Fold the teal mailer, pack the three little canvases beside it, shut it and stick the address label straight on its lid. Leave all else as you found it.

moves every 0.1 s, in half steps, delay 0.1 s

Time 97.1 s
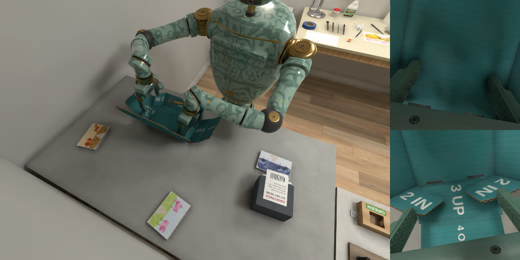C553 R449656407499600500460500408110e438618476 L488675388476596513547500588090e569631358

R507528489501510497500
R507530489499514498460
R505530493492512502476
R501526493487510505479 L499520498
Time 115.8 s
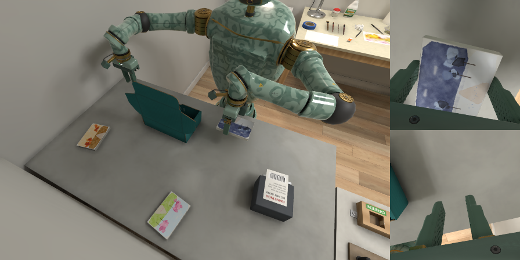C553 R424644429500600500412500547029e434605499 L534647368501600499546500589089e605600343

L402504563
L400504559e390508528
L398504556e395508537
L397506554e398506547
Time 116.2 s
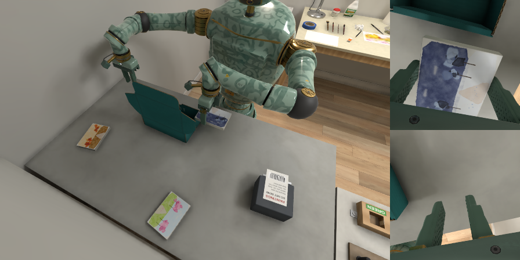C553 R424644429499600500412500547029e434605499 L513649382501600500547500588089e580599348

L398504551e403506553
L396506548499502503500
L393506538
L390504526
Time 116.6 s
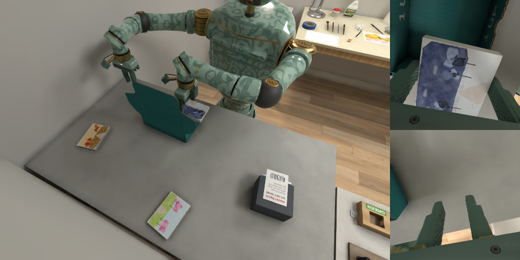C553 R424644429500600500412500547029e434606499 L490650393501600499548500588089e558600360

L397504513
L435502503
L477500499
hold
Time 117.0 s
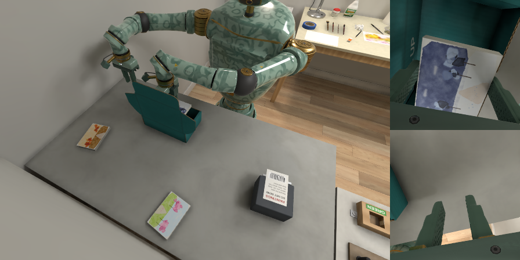C553 R424644429500600500412500547029e434606499 L472651396500600499548501588089e542602376

hold
hold
hold
L502498499
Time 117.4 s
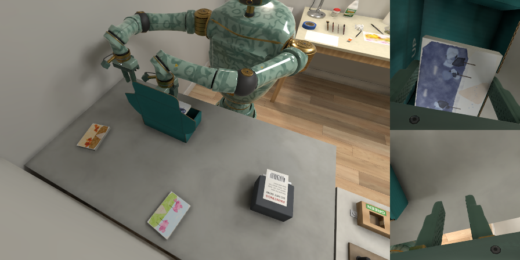C553 R424644429500600500412500547029e434606499 L472651395500600499548501588089e542602376

hold
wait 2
L502540499502500499500
L502584499
L500598500
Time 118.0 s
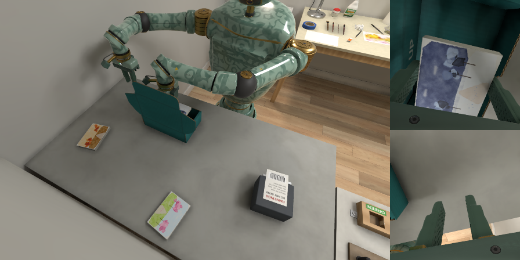C553 R424644429500600500412500547029e434605499 L473657395500600500548500588089e542604376

L501592502
L504566502500500500500
L503538501500500500510
L500514500
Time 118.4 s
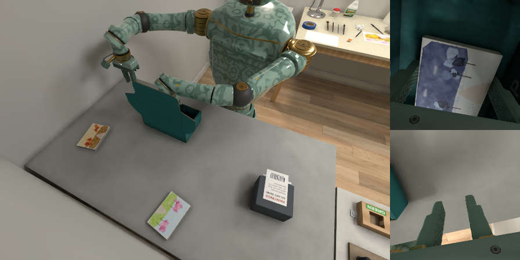C553 R424644429500600500412500547029e434606499 L473675395501600500548499588089e543616377

hold
hold
hold
hold
L500448500
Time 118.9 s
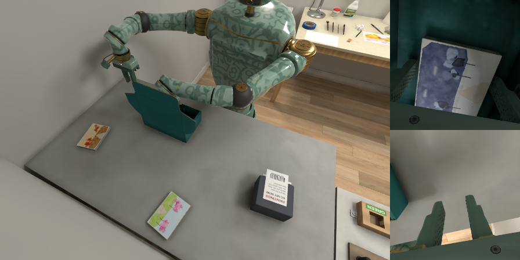C553 R424644429500600500412500547029e434606499 L472676395500600500548499588099e542617377

L501396502
L503376501
L510384501500498500511
L541412500501492502500
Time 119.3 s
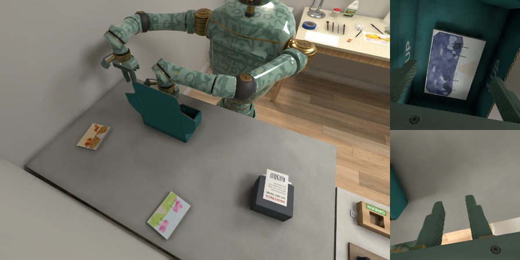C553 R424644429500600500412500547029e434606499 L473655395500600500547500588104e542607376

L579442494500484504500
L605472482497466506500
L613490468498450508500
L613498456499444510500
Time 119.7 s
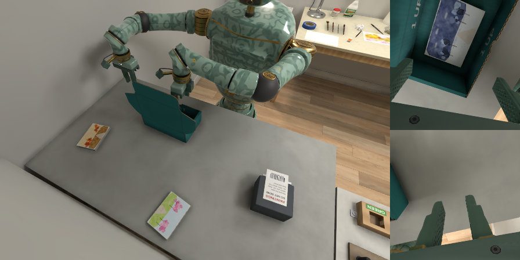C553 R424644429500600500412500547029e434606499 L490644392495600498530504595110e555596363

L611502448499444510500
L609502445497444511500
L607500441497444511500e619490462
L592500427498444508500
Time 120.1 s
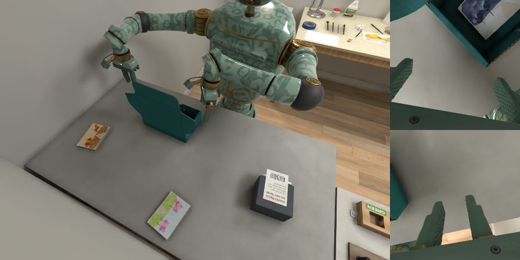C553 R424644429500600500412500547029e434606499 L514644381488599492488506599110e580591349

L574502407498442508500
L557502394497442511500
L545502389495444512500
L534500386494444510500
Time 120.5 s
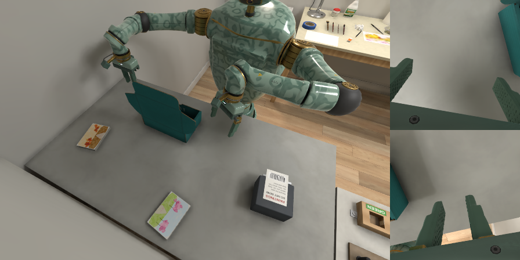C553 R424644429500600500412500547029e434605499 L528644360484597484447505585110e603591344

L521500384496444509500
L504500382497444511500
L491502388495446512500
L491500432495468507500
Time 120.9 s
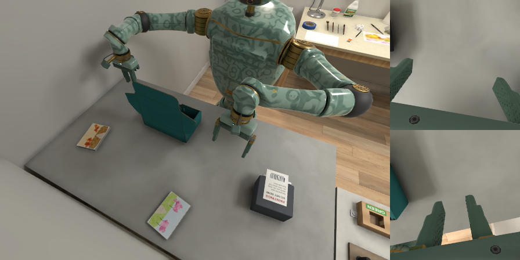C553 R424644429500600500412500547029e434605499 L531644334485596476417501555110e612593344

L497500479497490502500
hold
hold
hold
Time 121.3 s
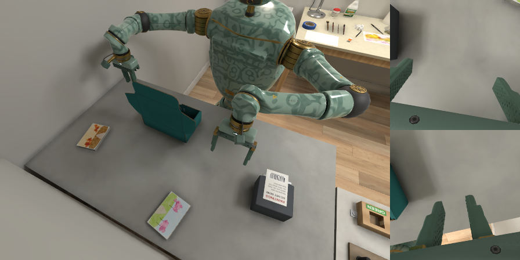C553 R424644429500600500412500547029e434605499 L530644329485595473412500547110e611594344

hold
B501500499
B504501496
L500498500 B508501493
B512501489
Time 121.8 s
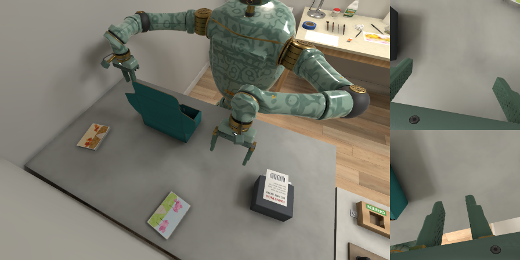C553 R424644430500600500412500548029e434605499 L529644329485595473412500548110e609594343

B515502486
B517503484
B519503482
B520503481
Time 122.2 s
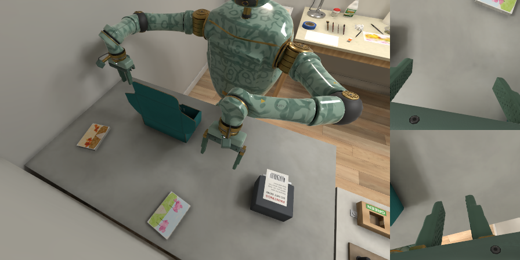C553 R419644430500600500414500551029e432605500 L519644325484595473414500551110e601594337

B520503481
B519503482
B518502484
B516502486
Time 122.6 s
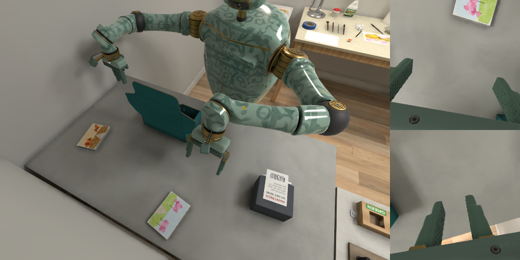C553 R411644432500600500417500556029e428605500 L506644321483595474417500556110e588594328

B512502489
B508501492
R504496502500500500500 B504500496
hold
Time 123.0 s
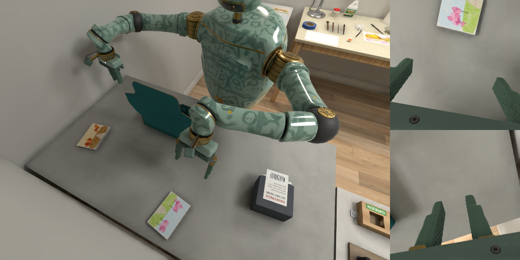C553 R407644433500600500419500559029e426605501 L497644318482595475419500559110e580594323

hold
hold
hold
hold
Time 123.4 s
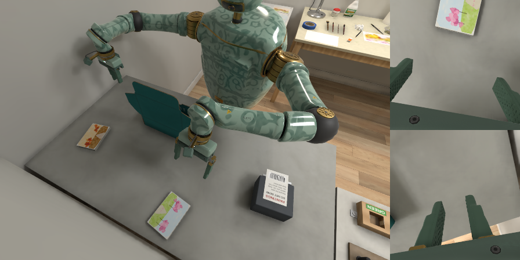C553 R407644433500600500419500559029e426605501 L497644319482595475419500559110e579594323

L478510462
L454522423
L445532407
L445530407
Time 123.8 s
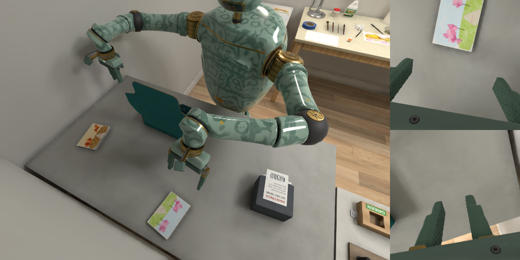C553 R407644433500600500419500559029e426605501 L490648308482595475419500559110e574596323

L445526407
L449524414
L469516449
L490506483
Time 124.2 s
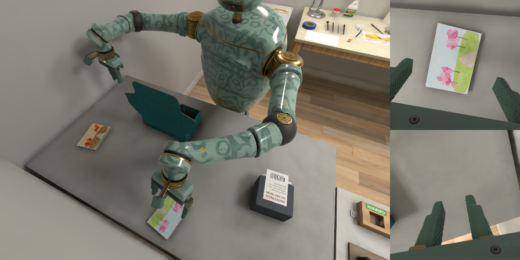C553 R407644433500600500419500559029e426605501 L478653289482595476419500559110e558602326

hold
hold
L500534500
L497570499500498500500
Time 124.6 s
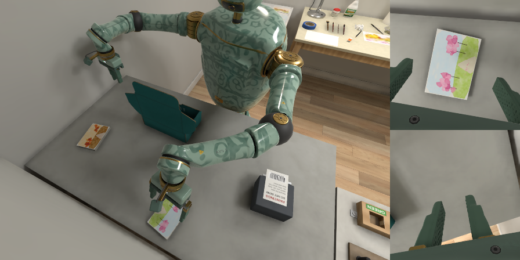C553 R407644433500600500419500559029e426605501 L478654289481595475419500559110e557603327

L499582498
L500578500
L503558501
L501538502
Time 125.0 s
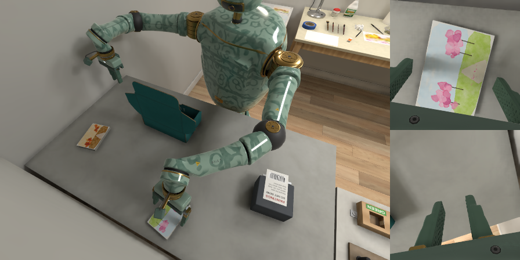C553 R407644433500600500419500559029e426605501 L478672288482595475419500558110e555611328

L500518500
L501506502
hold
hold
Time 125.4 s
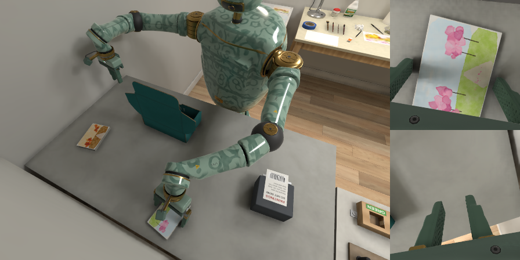C553 R407644433500600500419500559029e426605501 L478676289482595475419500558110e555614328

hold
L500498500499498498473
hold
L500498500500500500500
hold
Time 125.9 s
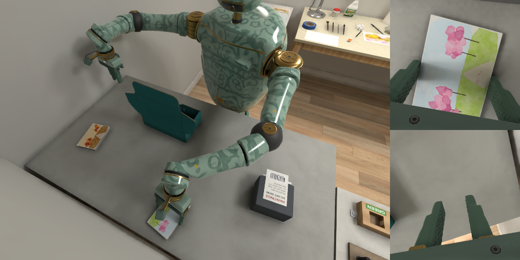C553 R407644433500600500419500559029e426605501 L478676288482595474418501558089e554614329

hold
L501500502500500500493
L501500502500500500504
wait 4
R525498539 L501454502e506470494
R549498578 L501408502
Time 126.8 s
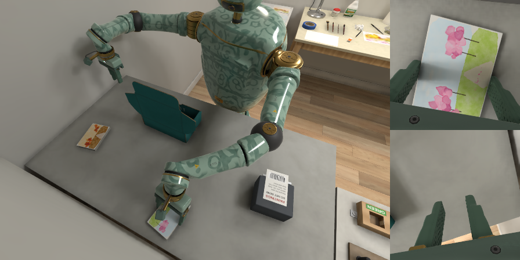C553 R407644434500600500419500559029e426605501 L478675289483595475419500558089e554614329

R562496596 L502384503
R561496594 L503390505
R560498593 L506404522
R559498591 L513422548
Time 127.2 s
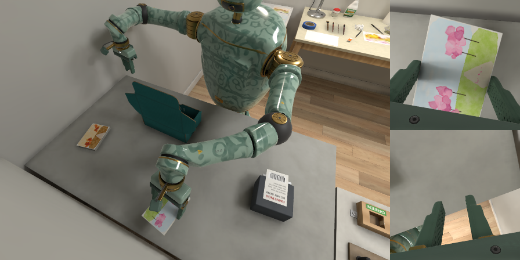C553 R420644453499600500419499559029e432605521 L478652289482595475419500558089e556603327

R560498593501500497500 L522448575
R557498587 L528472594e547472489
R538498554 L531484602e542472492
R514498520 L529486603e535474496
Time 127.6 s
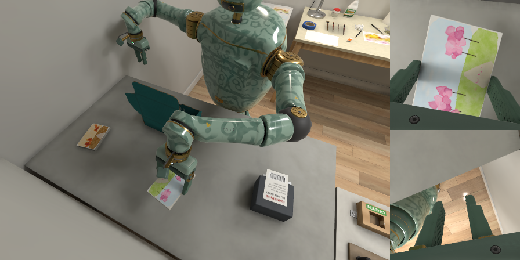C553 R432644472499600499419500559029e445603540 L483642306482595474419501558089e564596325

L528490601e525472500
L528490597
L518492564
L507498524
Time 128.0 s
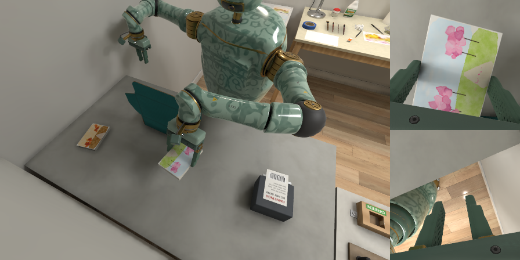C553 R432644473500600500419500559029e446603542 L490639327482595474419501558089e570589325

hold
R502500499
L501498502
hold
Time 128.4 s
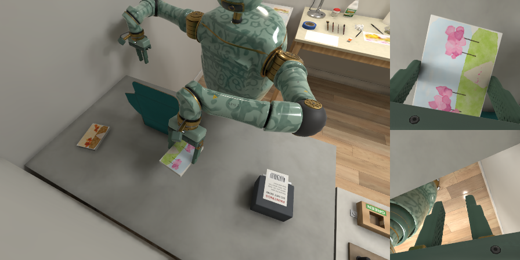C553 R432644472500600500419500559029e446603542 L490639328483595475418501558089e570589325

R501498502 L501498502
L501498502
hold
L501498502
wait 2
B500500505
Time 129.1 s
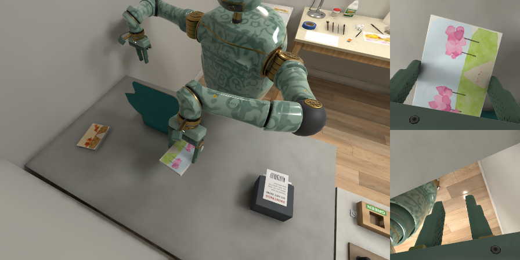C553 R432644473500600500419500559029e446603542 L490639328483595475418501558089e570588325

B500501518
B500503535
L503500498501500502500 B500504550
B501504559
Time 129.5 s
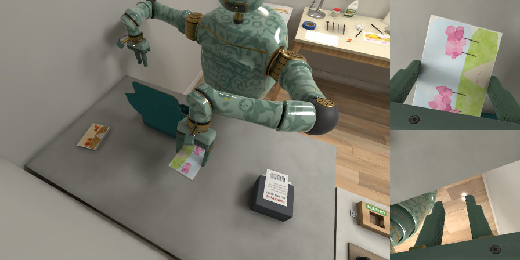C553 R432644463500600500415500553029e443603535 L500639323485595473414501552089e578588325

B501504562
L498498501 B500504557
B500503546
B500502532
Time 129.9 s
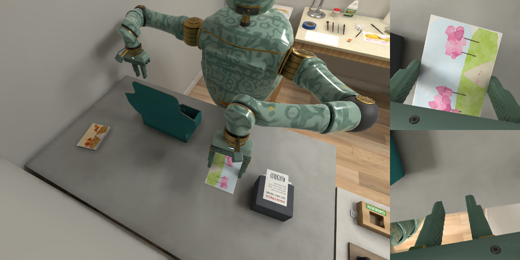C553 R435644438500600500407500537029e432603511 L527639312489595471407500536089e603589328

hold
hold
hold
hold
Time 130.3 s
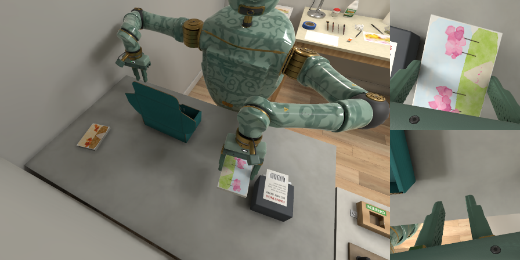C553 R436644433500600500406500534029e430603503 L533639311490595471405500532089e611589331

hold
hold
hold
L499504551500524500500
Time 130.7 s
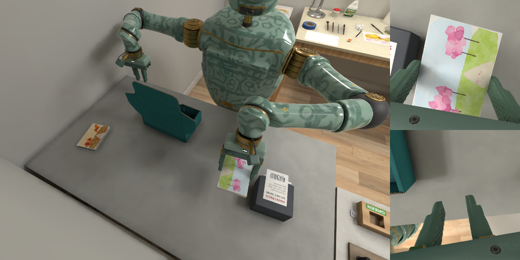C553 R437644433500600500406500534029e430603503 L533639311490595471405500532089e611589331

L498508602500548500500
L499510623500556500500
L495510625500556500500
L491512622502556499500
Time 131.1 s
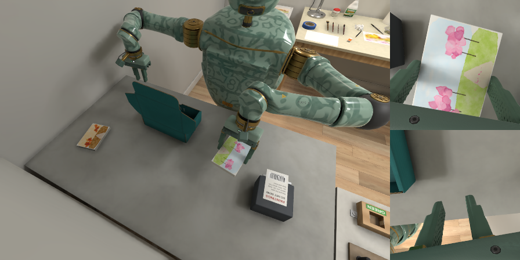C553 R437644433500600500406500534029e430603503 L533641331481595475421501561089e614590331

L487512623502556499500
L474512621502556499500
L464512619502558499500
L456512617503558501500
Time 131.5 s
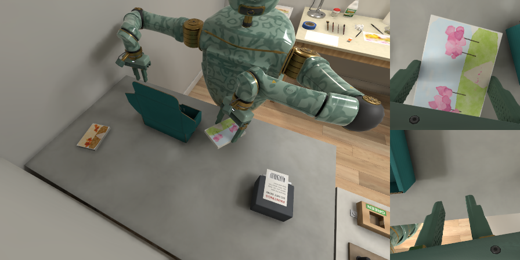C553 R437644433500600500406500534029e430603503 L529644357473595485453501588089e609591330

L449512612501556502500
L429512593501556502500e398528510
L408510578500558500500e392542516
L398512563500556500500
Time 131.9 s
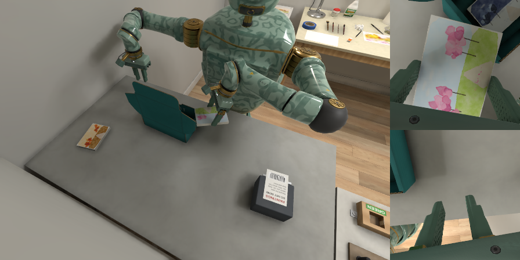C553 R437644433500600500406500534029e430603503 L516647379470595498494500600089e589594331

L392512557501556502500
L390510553501556502500
L387510548501552502500
L383512530501536502500e413542557
